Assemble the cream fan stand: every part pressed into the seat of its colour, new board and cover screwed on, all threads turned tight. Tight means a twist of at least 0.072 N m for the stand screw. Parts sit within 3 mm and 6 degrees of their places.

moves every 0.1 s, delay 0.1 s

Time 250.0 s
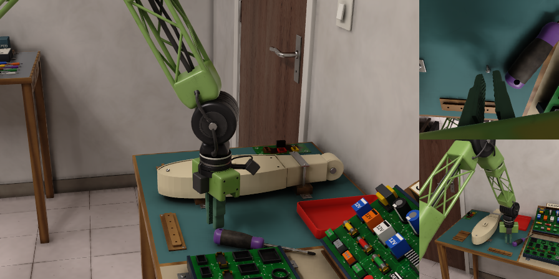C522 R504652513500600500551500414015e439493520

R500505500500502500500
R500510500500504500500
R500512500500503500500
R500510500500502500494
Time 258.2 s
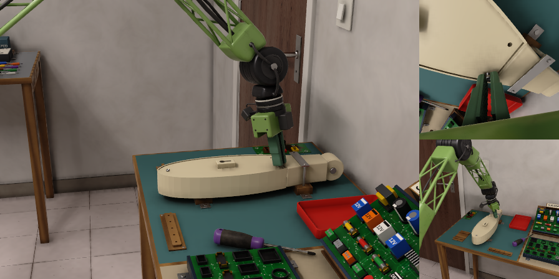C522 R544638559519597487556500583007e445501554

hold
hold
hold
R500501500
R500502500
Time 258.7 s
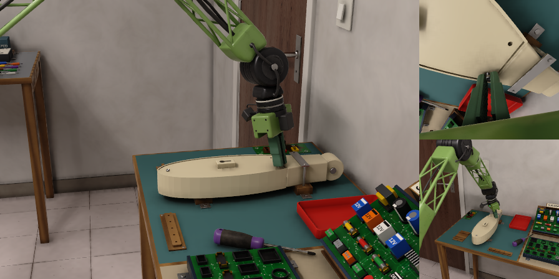C522 R544639559519597487556500583007e446501554

R499503500
hold
R500502501
hold
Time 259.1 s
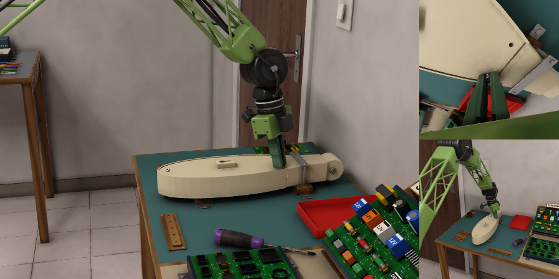C522 R544639559519597487556500583007e446501554

hold
R500500500500500500504
hold
hold
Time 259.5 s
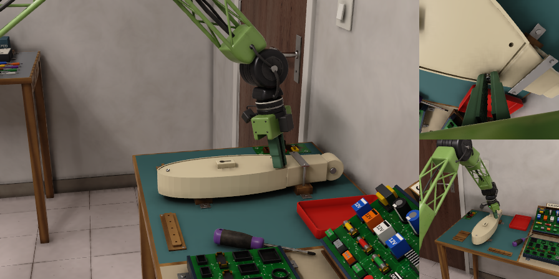C522 R544639559519597487556500583012e446501554

hold
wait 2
R499501500502500504500
R497501501506500509500
R497500502508500512500
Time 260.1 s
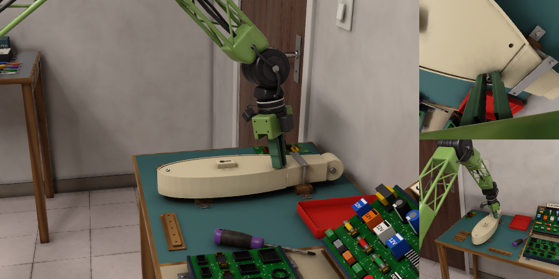C522 R543639559515598490556500583012e446502554

R496500502508500512500
R497500502506500509500
hold
R500499501501499501500
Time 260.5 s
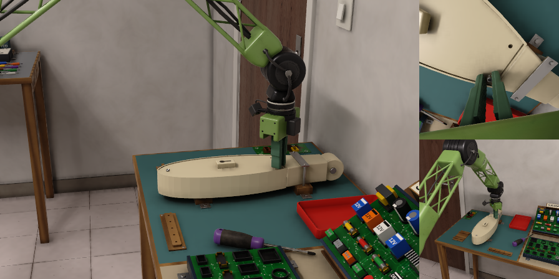C522 R542639560500600500556500583012e450506550

hold
hold
hold
hold
R495501501
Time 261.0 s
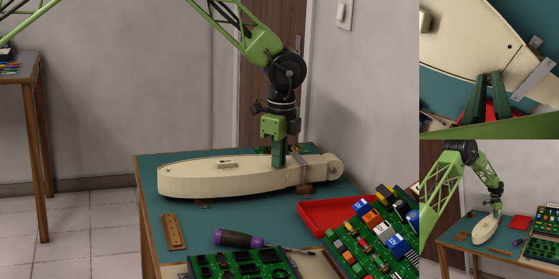C522 R542639560500600500555500583012e450506549

R491501500
R500499495
R512500489
R514500494
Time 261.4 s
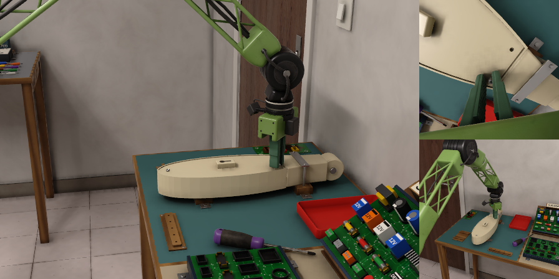C522 R542639560500600500555499583012e450505549

R508500504
R496500512
R487500513
R486500506
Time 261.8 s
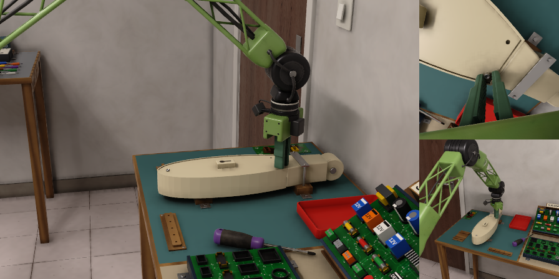C522 R542639561500600500555500583012e450506550

R492500496
R504500489
R514499488
R515500495
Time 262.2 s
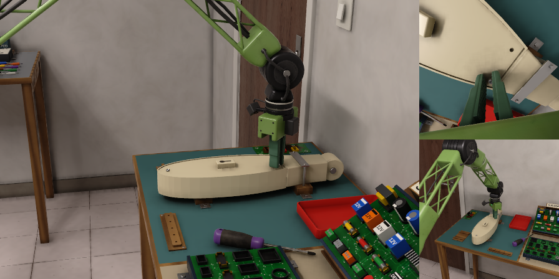C522 R541639560500600500555500583012e450505550

R509500505
R496500512
R486501513
R485500507
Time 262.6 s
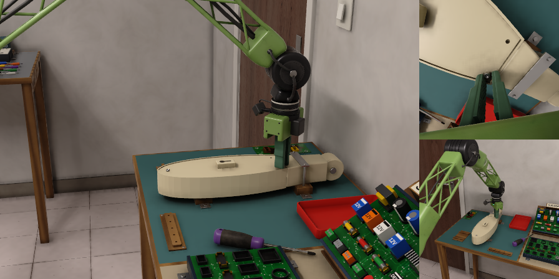C522 R543639560500600500555500583012e451507549

R492500496
R504500489
R514500488
R514501495
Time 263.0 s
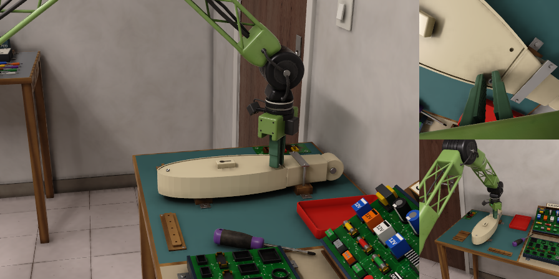C522 R542639560500600500555500583012e450505550

R509500505
R497500512
R486500513
R485500507
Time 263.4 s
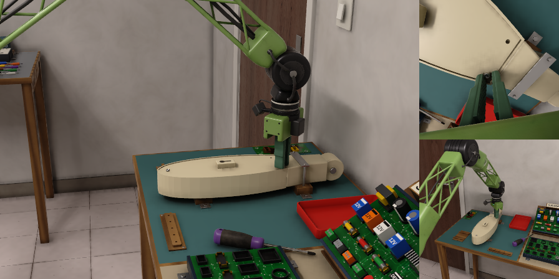C522 R543639560500600500556500583012e451507549

R492500496
R504500489
R514500488
R514500495
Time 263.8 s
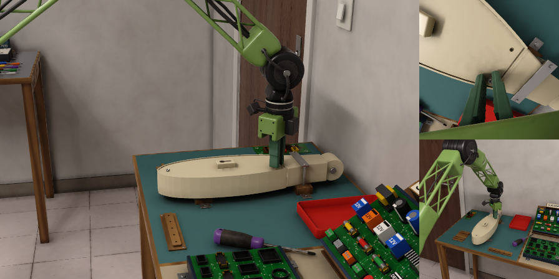C522 R541639560500600500555500583012e450505550

R509500505
R496500512
R486501513
R486500507
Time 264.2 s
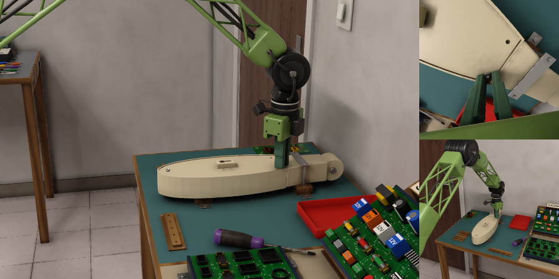C522 R543639560500600500556500583012e451507549

R492500496
R504500489
R514499488
R514501495
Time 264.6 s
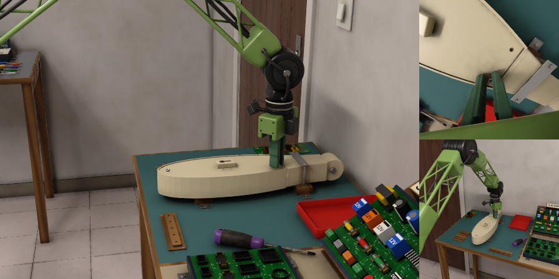C522 R542639560500600500555500583012e450505550

R509501505
R496500512
R486500513
R486499507
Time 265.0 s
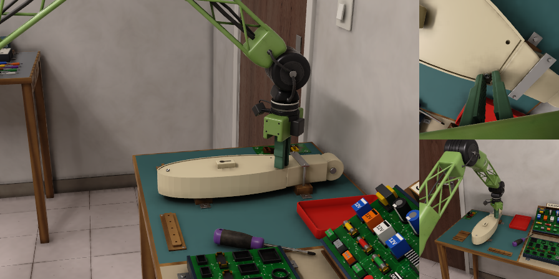C522 R543639560500600500556500583012e451507549

R492500496
R504500489
R514500488
R515501495
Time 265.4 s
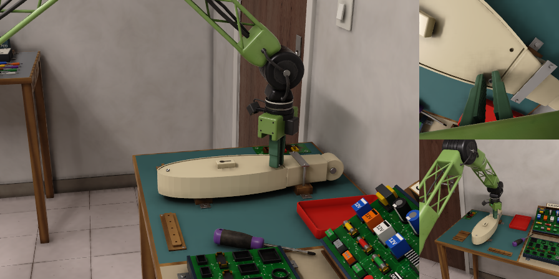C522 R541639560500600500555500583012e450505550

R509500505
R496500512
R486500513
R486499507
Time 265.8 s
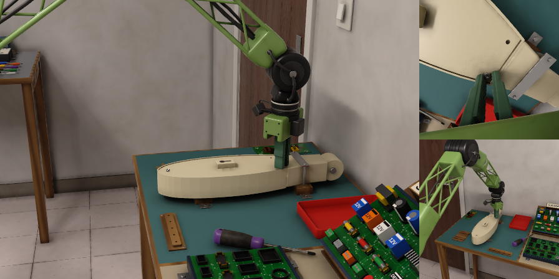C522 R543639560500600500556500583012e451507549

R492500496
R504500489
R514500488
R514500495
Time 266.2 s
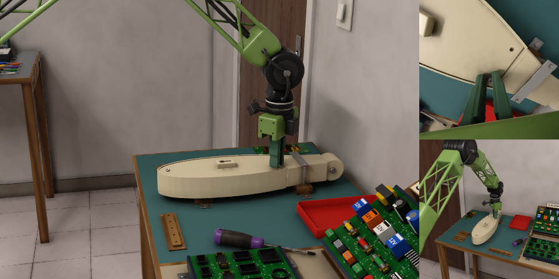C522 R543639559500600500555500583012e451506549

R508500505
R496500512
R487500513
R486499507
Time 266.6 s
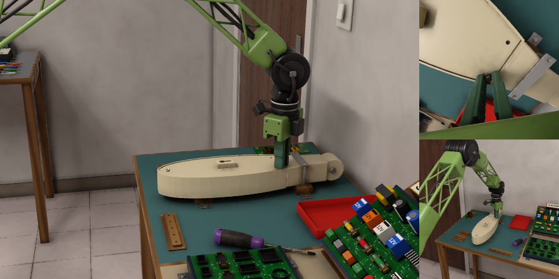C522 R543639560500600500556500583012e451507549

R491500497
R504500489
R514500488
R515501495
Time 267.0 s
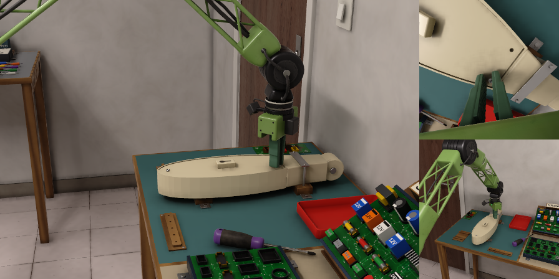C522 R542639559500600500555500583012e451506549

R509500505
R496500511
R487500513
R492500507
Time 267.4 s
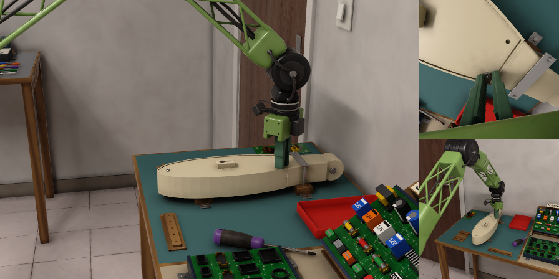C522 R542639560500600500555500583012e450506550

R500501497
R504501495
hold
hold
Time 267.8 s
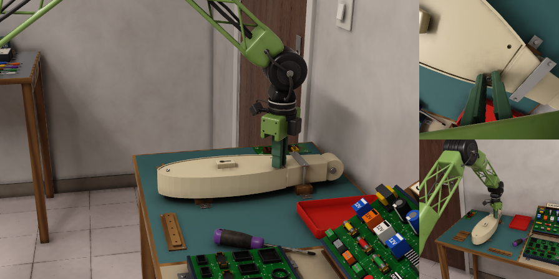C522 R542639560500600500555500583012e451506550

hold
hold
hold
R500501500500500500488
hold
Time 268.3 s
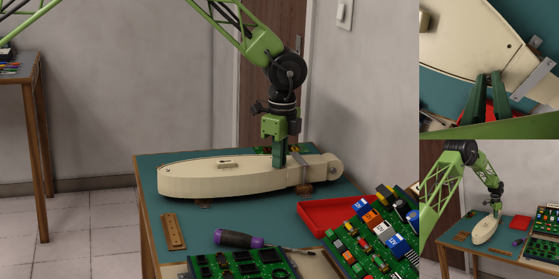C522 R542639560500600500555500583012e451506549

R500501500
R500501501500503500500
R500501501500518500500
R500501501500533500500
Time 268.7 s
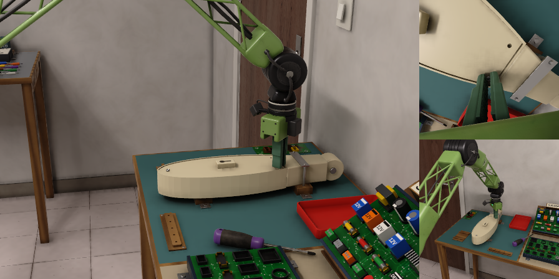C522 R542640560500600500560500580007e451506549

R500501501500540500500
R500501501500542500500
R500501500500542500500
R501500500500542500500
